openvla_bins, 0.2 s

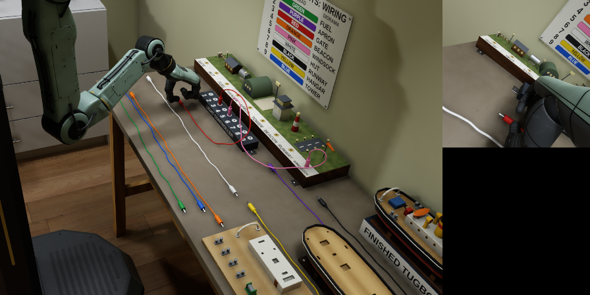R -133 -160 1678, -7 78 62, 88 -24 41, 8, tips 23 37 128, 24 76 130, 8 52 89, -13 48 80. Base. Camera 916, 10 -79 -60

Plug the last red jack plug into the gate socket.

126 136 134 128 128 128 21 128 127 129 128 129 129 128 128 128 128 128 128 128 128 128
